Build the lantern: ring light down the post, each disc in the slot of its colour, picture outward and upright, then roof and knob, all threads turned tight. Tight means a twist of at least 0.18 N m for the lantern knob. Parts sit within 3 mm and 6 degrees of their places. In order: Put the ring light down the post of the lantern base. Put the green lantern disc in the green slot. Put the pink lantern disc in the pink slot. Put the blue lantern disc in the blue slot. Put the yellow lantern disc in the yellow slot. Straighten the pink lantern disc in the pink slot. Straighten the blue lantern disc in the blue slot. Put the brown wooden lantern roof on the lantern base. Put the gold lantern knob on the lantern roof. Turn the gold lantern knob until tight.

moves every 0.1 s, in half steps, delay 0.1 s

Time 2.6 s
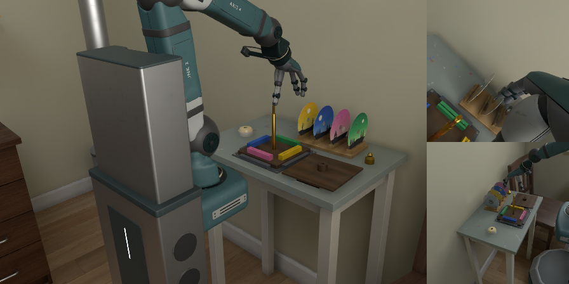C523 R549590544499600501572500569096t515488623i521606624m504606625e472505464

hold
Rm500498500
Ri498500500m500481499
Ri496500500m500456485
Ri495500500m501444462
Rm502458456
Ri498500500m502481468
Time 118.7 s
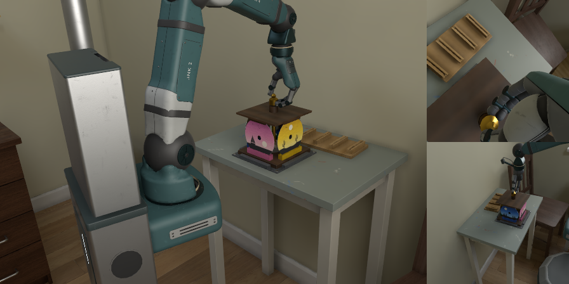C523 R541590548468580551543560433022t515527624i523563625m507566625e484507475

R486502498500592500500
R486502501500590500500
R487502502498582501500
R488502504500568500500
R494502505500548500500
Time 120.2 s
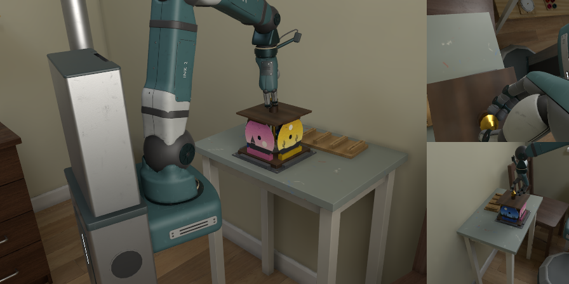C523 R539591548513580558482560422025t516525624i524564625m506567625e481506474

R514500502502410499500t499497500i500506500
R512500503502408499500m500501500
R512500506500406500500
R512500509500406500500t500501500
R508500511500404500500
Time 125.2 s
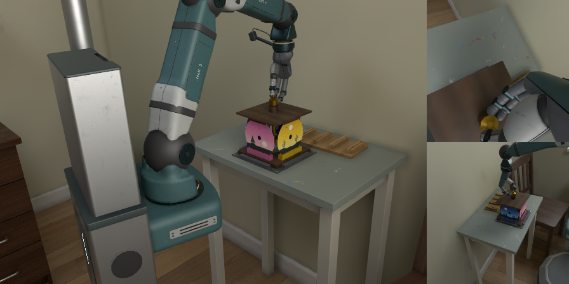C523 R541591551465580451547560565022t515527624i524563625m506566626e493513489

R506500485500606500500t502511497
R504500485500604500500t502512497
R501500484500604500500
R496500485500604500500
R495500486500600500500t502511497i500496499
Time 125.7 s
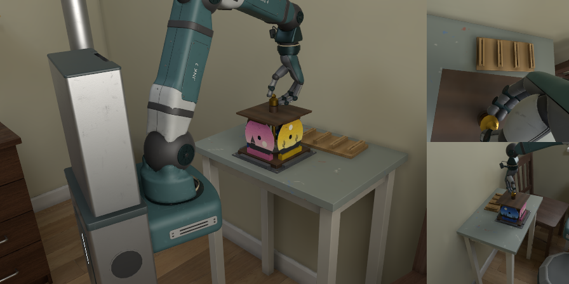C523 R541591549440580504580560495022t515527624i524563625m506566626e490510482

R490500487498598501500t502512497i499495499
R490500490498596501500
R488502491500596500500t501511497i499496499
R486502495500594500500t502512497i499495499m499491497
R486500498498592501500
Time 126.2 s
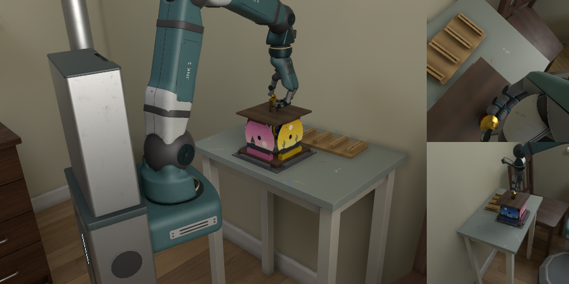C523 R540591548473580554538560430022t515527624i524563625m506566626e483506475

R486500501498592501500
R486502501500588500500
R488502504500576500500
R491500504500558500500
R495500504500536500500
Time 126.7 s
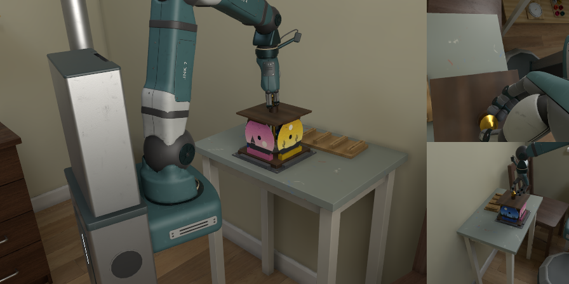C523 R539591547518580558476560424022t516527624i524563625m506565626e480506474

R498500504500518500500
Rt500510498i500496499m500494498
Rt500509498i500497499
R501502502t500510498i499496499
Rt500512497m500493497
Rt500510498m500495498
R501500502500496500500t500503499i500499499m500498499
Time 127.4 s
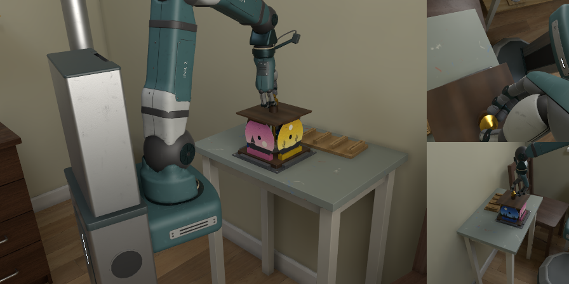C523 R539591548525580555467560427022t516527624i524563625m506565626e480506474

R503500500500488500500t500499500i500501500m500501500
R506502501500472500500t500497500i500503500m500504500
R507502500502452499500t500495500i500505500m500506500
R510500500502432499500t500494500i500509500m500506500
R512498499500418500500t499497500i500509500
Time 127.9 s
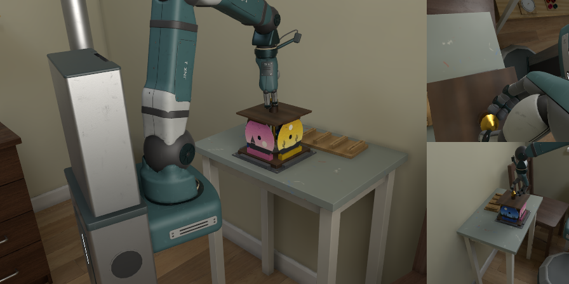C523 R539591548509580560488560421030t516523624i524567625m506570625e481506474

R513500500500410500500i500504500
R512502503500408500500
R512500506500406500500t500501500
R512500509500404500500i500499500
R510498510500404500500
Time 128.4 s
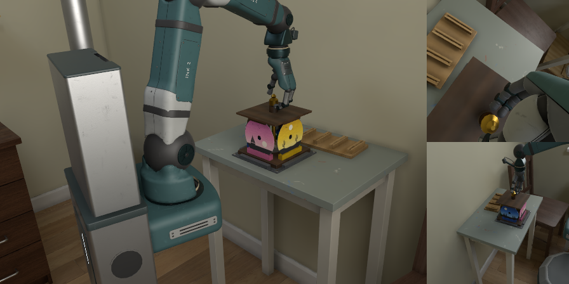C523 R541591548460580545552560440036t515521624i524573625m506572625e486508478

R506500511500404500500
R502500513502400499500
R502500516502398499500
R499500516500396500500
R497500512500394500500
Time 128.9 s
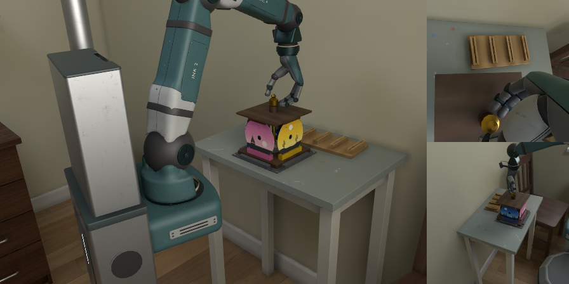C523 R541591550440580501580560499036t515522624i524572625m506572625e491510483

R494500512500394500500
R490500510500394500500
R487500510500392500500
R486500508500392500500
R486500505500392500500
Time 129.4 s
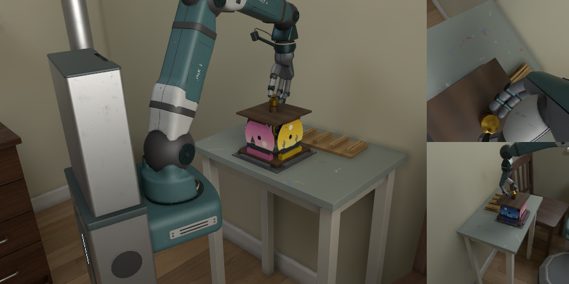C523 R540591551473580446535560572036t515522624i524572625m506572625e493513489

R486500501500392500500
R485500496500392500500
R485498494500392500500
R487500492500394500500
R490500490500396500500
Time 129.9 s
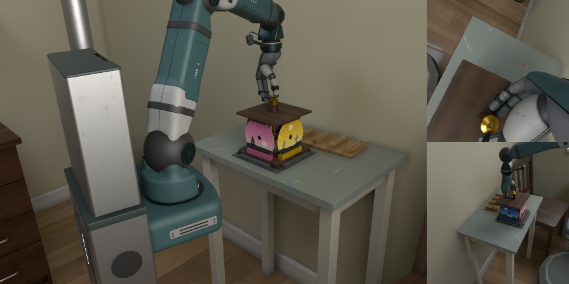C523 R538591551532580449457560568036t515522624i524572625m506572625e488511488

R492500489500398500500
R493498488500398500500
R496500485498400501500
R499500486498402501500
R502500486500402500500
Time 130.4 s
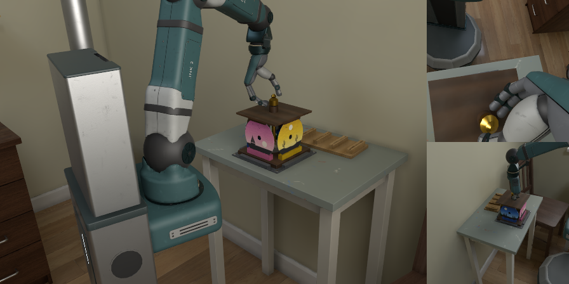C523 R538591549560580498420560503036t515522624i524572625m506572625e483508481

R503500488500406500500t500505500i500496500m501495500
R504500489500422500500
R505500494500440500500t500505500i500496500m500495500
R503500498500464500500t500504500i500496500m500495500
R502500499500484500500t500499500i500496500m500495500
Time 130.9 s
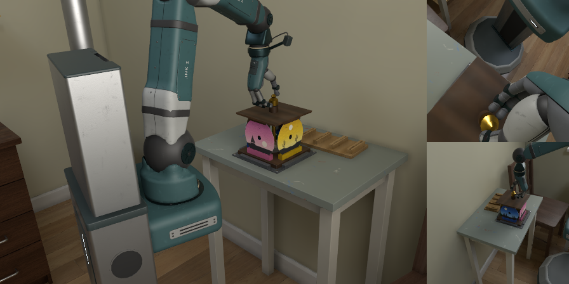C523 R538591548548580537437561452027t515526624i524568625m507568625e481506476

R500500500500498500500i500496500m500499500
R500500500500510500500i500496500
R498500504500528500500i500495500
R498500507500548500500t500505499i500499500m500496499
R497500510500572500500t500508498i499498499m500495498
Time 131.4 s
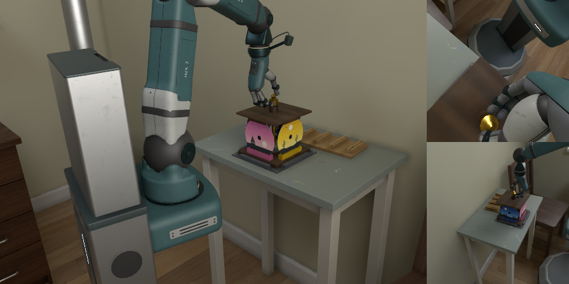C523 R538591548551580533433560457025t516525625i524563626m506566626e481506477

R497500512500588500500t500507499i499499499
R499500516500594500500t501507499
R501500514500598500500t501508498i500498499m499494498
R504502515500600500500t501508498i500497499
R505502514500600500500t501509498m500493498
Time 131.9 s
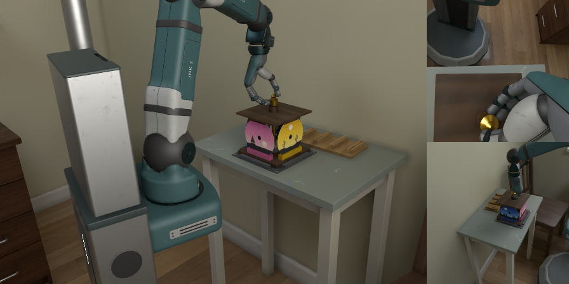C523 R538591550558580483423560522023t515527624i524563625m506566625e485509484

R508500511502602499500t501510498m500493498
R512500509502604499500t500509498m500494498
R513502508500606500500
R515502504500608500500
R516500501500608500500t501511497i499497499m500493498
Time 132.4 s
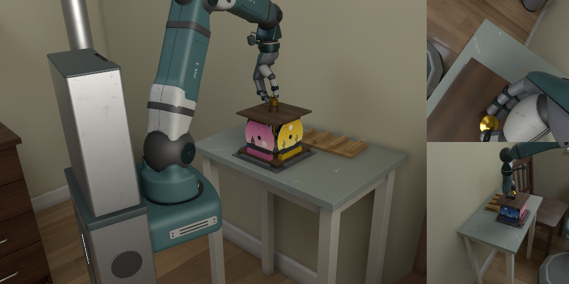C523 R539591551524580445468560573022t515527624i524563625m506566625e490512489

R516500498500610500500t502513497m500492498
R515502494500610500500i499496499
R514502492500608500500t502512497i500497499
R512502489500608500500t502513497m499491497
R509502486500608500500
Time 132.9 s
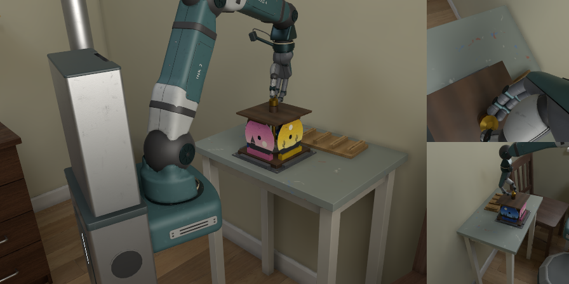C523 R541591551460580455553560560022t515527624i524562625m507565626e493512488

R506502485500606500500
R501502484500606500500
R498500484500604500500
R496502485498602501500
R493502488498602501500
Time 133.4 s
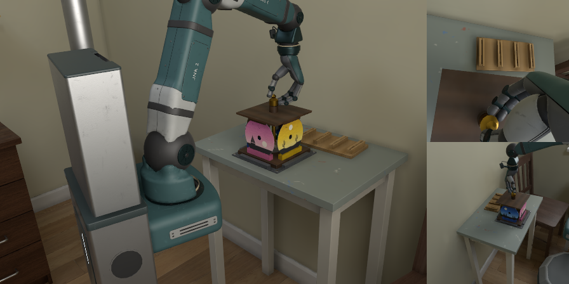C523 R541591549441580510579560488022t515527624i524562624m506565626e489509481

R490502487500600500500
R487502490500596500500
R487502492498596501500
R486502495498594501500
R486502498500592500500
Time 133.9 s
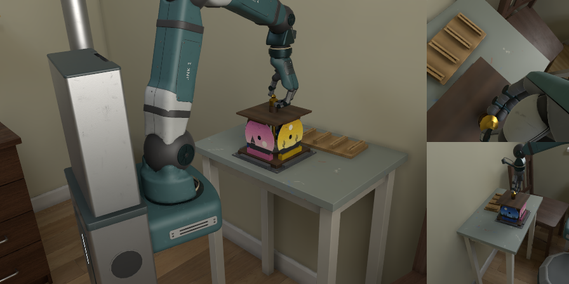C523 R541591548467580551543560433022t516527624i524562624m506565626e484507476

R486502501500592500500
R487502502500588500500
R488502504500574500500
R491502504500558500500
R495502504500536500500t500513497
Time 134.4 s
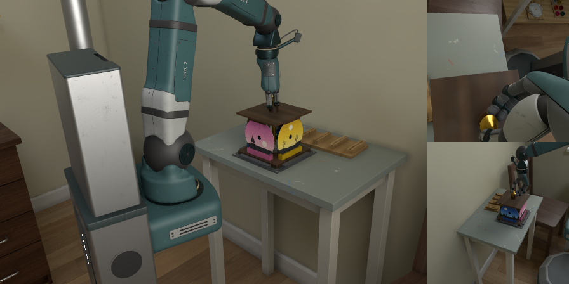C523 R539591547515580559481560423022t516527624i524562624m506565626e480506474

R498502504500518500500
hold
hold
R500502503500494500500t500510498i499498500m500494498
R501502502500488500500t500503499i500499500m500498499
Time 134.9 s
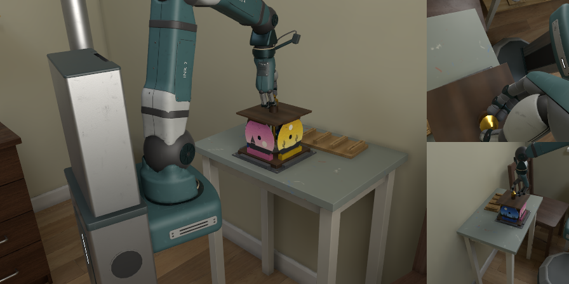C523 R539591548525580555467560427022t515527624i524562624m506565626e480506474

R504502502500472500500t500499500i500501500m500501500
R507500500500452500500t500497500i500503500m500504500
R511500502500430500500t500495500i500505500m500506500
R513500500500414500500t500494500i500508500m500506500
R514500502500408500500t500497500
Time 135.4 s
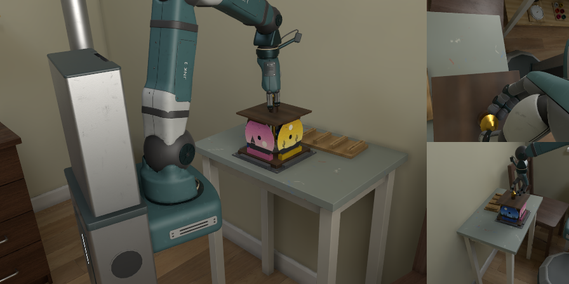C523 R540591548499580560500560420030t515523625i524567625m506570626e482506474

R512500503502408499500
R510500507502406499500
R509500508500406500500t500501500
R510500510500404500500i500500501
R507500512500402500500
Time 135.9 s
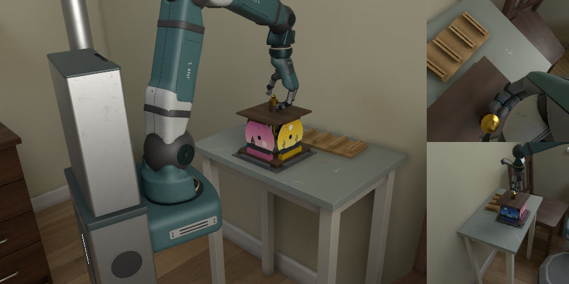C523 R541591548453580537562560450036t515521624i524572625m506572626e487508479

R505500514500400500500
R502500513502398499500
R498500514502396499500
R495500514500396500500
R494500515500394500500
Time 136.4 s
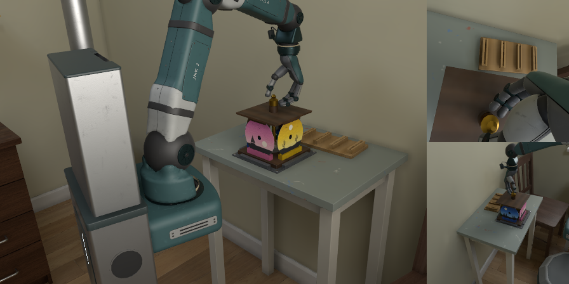C523 R541591550441580489578560515035t515522624i524572626m506572626e492511484

R491500512500392500500
R489500508500392500500
R488500507500392500500
R485500504500390500500
R483500500500392500500
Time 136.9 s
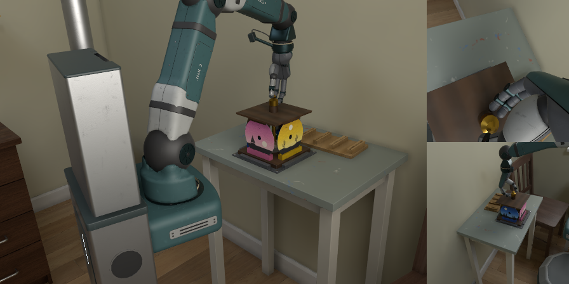C523 R540591551485580442520560577035t515522624i524572626m506572626e492513490

R484500499500392500500
R486498495500392500500
R488500491500394500500
R489500488500396500500
R492500489500396500500
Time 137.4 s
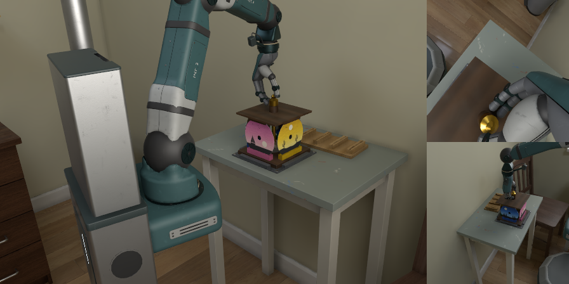C523 R538591551542580457445560558035t515522624i524572626m506572626e487510486

R493498488500398500500
R495500486498400501500
R499500486498402501500
R503500488500404500500
R503500488500408500500t500505500i500494500m500494500
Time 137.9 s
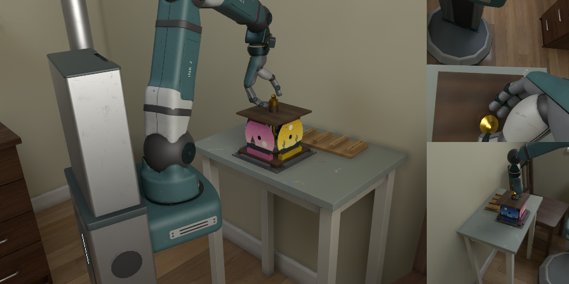C523 R538591549560580509421560488035t515522624i524572626m506572626e482507479

R504500489500422500500
R504500492500440500500t500505500i500493500m500494500
R504500495498464501500t500505500i500493500m500494500
R502500499498484501500t500499500i500493500m500494500
R501500502500498500500t500503499i500498499m500498499
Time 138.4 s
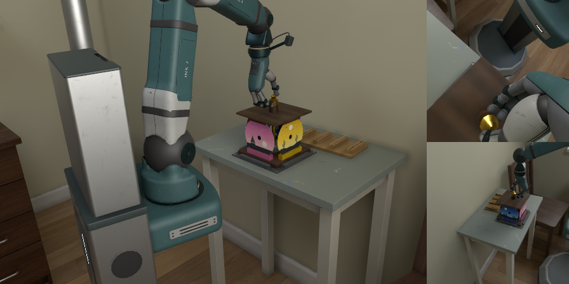C523 R538591548546580539439560448025t515526625i524565626m506566626e481506476

R501500502502508499500t500508498i499497498m500497498
R499500506502528499500t500514497i499495498m500495497
R496500508500550500500t500515496i499493498m500493497
R496500511500572500500m500492497
R497500512500586500500t502514496
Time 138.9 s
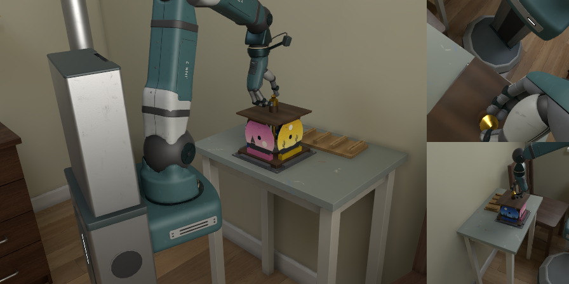C523 R538591549554580526428560465022t515527624i524563625m506565625e482507478

R498500514500594500500
R501500514500598500500
R504500515502600499500
R507500512502602499500
R508500511500602500500
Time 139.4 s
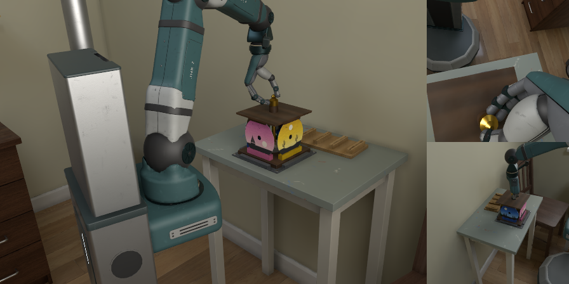C523 R538591550554580473429560536022t515527624i525562625m507565625e486510486

R510502510500604500500
R512500506502606499500
R514500505502608499500
R514500502500608500500
R516500498500608500500
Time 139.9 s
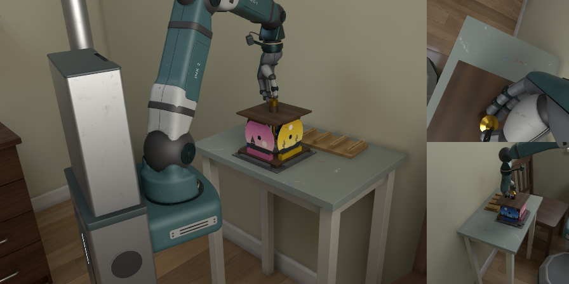C523 R539591551512580441484560578022t515527624i524562625m506565625e491512490

R514500495500608500500
R512500493500608500500
R512500489500608500500
R509500488500608500500
R505500486500608500500t504514497
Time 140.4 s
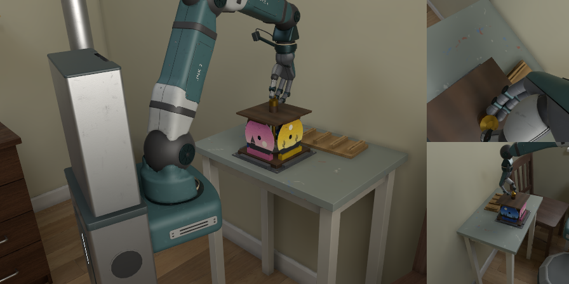C523 R541591551456580459559560554022t514527624i524562625m506566625e493512488

R502500486500606500500
R499500486500604500500
R496500485500602500500
R493500488498600501500
R492500489498600501500
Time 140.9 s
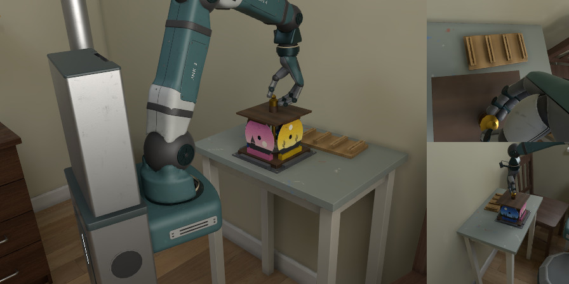C523 R541591549444580521575560473022t515528624i524562625m506566625e488508479

R490502490500598500500
R487502492500596500500
R486500495500594500500
R486500498498592501500
R486500501498590501500
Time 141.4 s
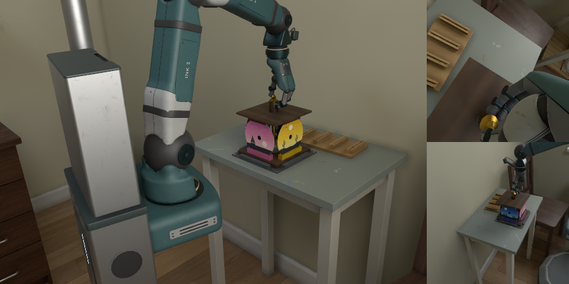C523 R540591548482580558524560424022t515528624i525562625m506566625e482506474

R487502502500588500500
R490502503500576500500
R492502503500558500500
R495500504500536500500
R497500502500516500500
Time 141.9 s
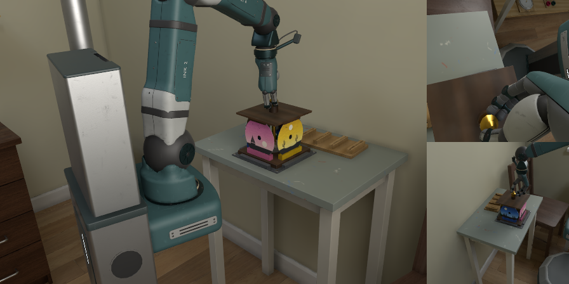C523 R539591548522580556470560426022t515528625i525562625m506566625e480506474

R500502503500506500500t504511497
Rt503509498i498496499m499493498
R501500502t503510498
Rt503512497i499495499
Rt502510498i499496499m500495498
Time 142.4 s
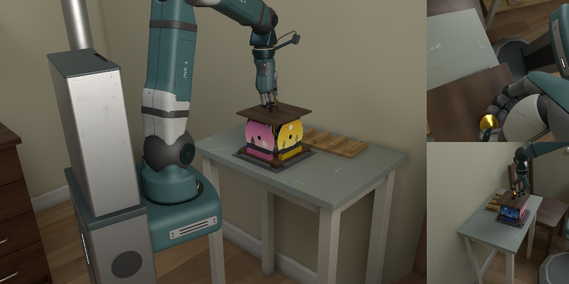C523 R539591548525580554467560427022t516527625i524563626m506565626e480506474

R501502502500496500500t501503499i500498499m500498499
R503502500500488500500t500499500i500501500m500501500
R504502499502472499500t500496500i500503500m500504500
R507500500502454499500t500495500i500505500m500506500
R510500500500432500500t499493500i500509500m501507500
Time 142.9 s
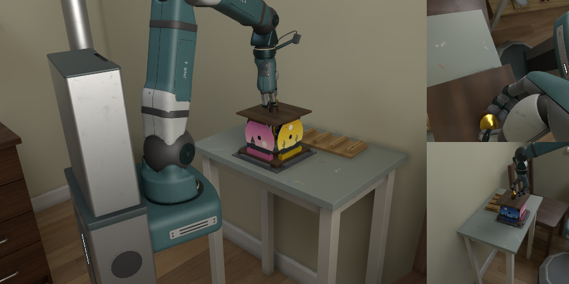C523 R539591548516580558478560423026t516525625i524565626m506567625e481506474

R513500500500418500500t499497500i500508500m501504500
R514500502500412500500
R512500503500408500500i500501500
R512500506500406500500t500501500i500498500
R510500507500406500500
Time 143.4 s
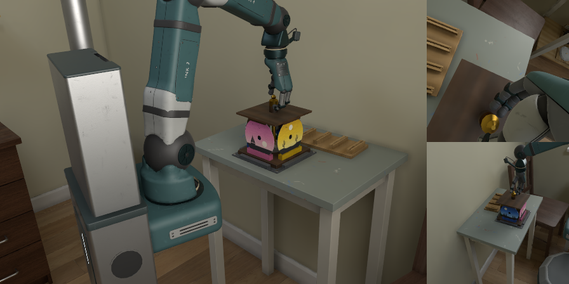C523 R540591548470580552540560431037t515521625i524574626m507572625e485507477

R509500508502406499500
R507500512502404499500
R505500514500400500500
R502500513500398500500
R498500514500398500500
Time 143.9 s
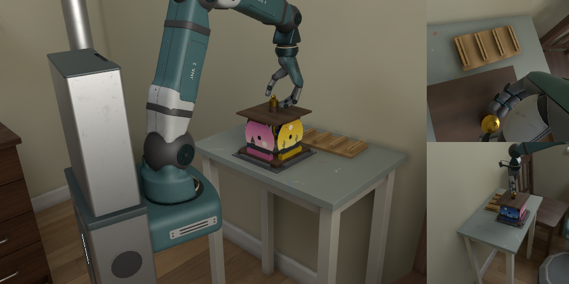C523 R541591549441580513578560483036t515521625i524572626m507572625e490509481

R495500514500398500500
R495500514500396500500
R491500512500394500500
R487500510500392500500
R488500507500392500500
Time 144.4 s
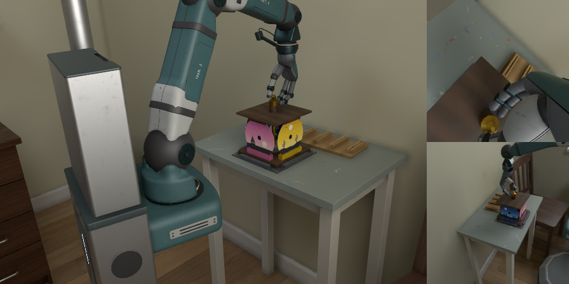C523 R540591551461580454552560561036t515521625i524572626m507572625e493513489

R486500505500392500500
R486500501500394500500
R484500499500392500500
R486500495500394500500
R487500492500396500500
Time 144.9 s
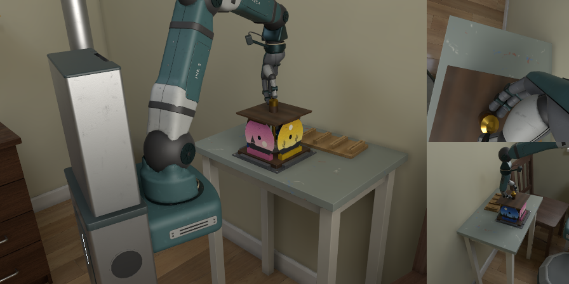C523 R539591551519580443475560576036t515521625i524572626m507572625e490512489

R488500491500398500500t500506500i500494500m500495500
R491498492500414500500
R496500491500434500500i500494500m500495500
R498500494500460500500t499500500i500494500m500495500
R499500498498482501500i500494500m500495500
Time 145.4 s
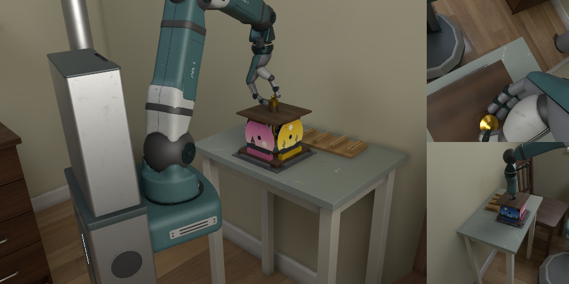C523 R538591550554580474429560536026t516526625i524566626m507567625e485509485

R500500500498498501500i500496500m500499500
R501500502500510500500t500507499i499498499m500498499
R504500502500532500500t501510498
R506500505500554500500t501511498i499497499m500496499
R509500508500578500500t502510498i500496499m500495498
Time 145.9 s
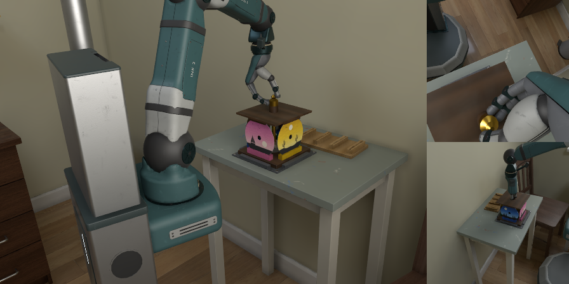C523 R538591550552580469431560540023t515526625i524563626m507566626e486510486

R512502509500594500500t502511498i500495499m499494498
R513502508500602500500t502512497m499493497
R515500504500606500500t502513497i499495499
R516502501500608500500t503514496i499494498m500493497
R516502498502606499500t503513497i499495498m500493498
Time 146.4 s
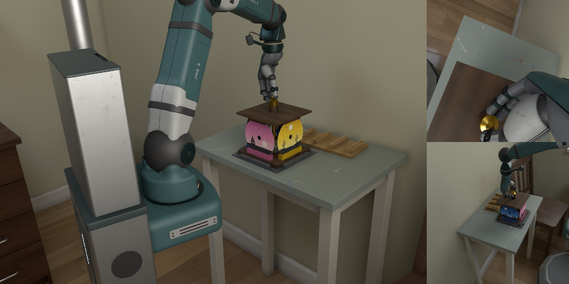C523 R539591551503580440495561579022t515527625i524562626m506566625e492513490

R514500495502606499500t503514496i499494498
R514500492500608500500t503515496m500492498
R512502489500608500500
R509502488500606500500i498494498
R505502486500604500500
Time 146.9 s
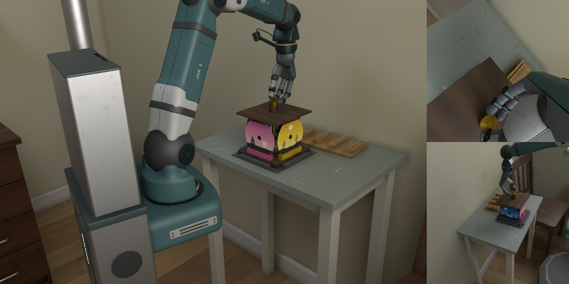C523 R541591551455580461560560553021t515527625i524562625m507565625e493512488

R504502485500602500500
R500500487498586501500
R497502490498566501500
R497502492500542500500t506515496
R498502497498520501500
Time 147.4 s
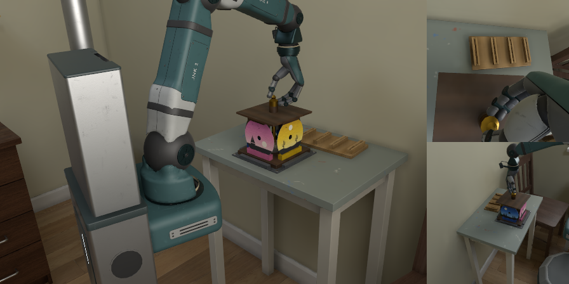C523 R542591549441580510579560487021t512527624i523561625m507566626e490509481

R497502500
R497502500498502501500
Rt509515496i499496499m499491496
hold
Rt506512497i500497499m499493497
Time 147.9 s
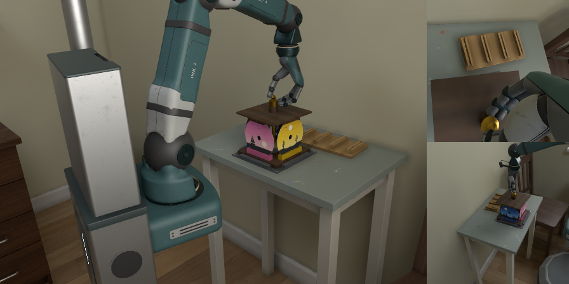C523 R542591549442580514578560482022t514527624i524561625m507566625e490509481

Rt500504499i500499499m500498499
Rt498499500i500501500m500501500
Rt498497500i500503500m500503500
Rt499495500i500505500m500506500
Rt500494500i500510500m500506500
Rt501497500i500510500m499503500
Rt502499500i500505501
R500500500500498500500t502499500i500502501m499501500
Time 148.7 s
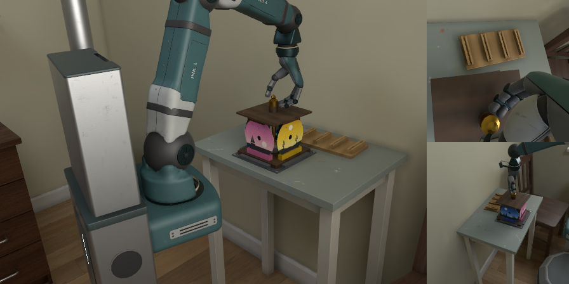C523 R541592549441580513578560482035t513521624i524571625m507572625e490509481

R500500500502496499500m500501500
R498500501505488496500
R497500502510470490500
R496500505514450482500
R494500505517428472500
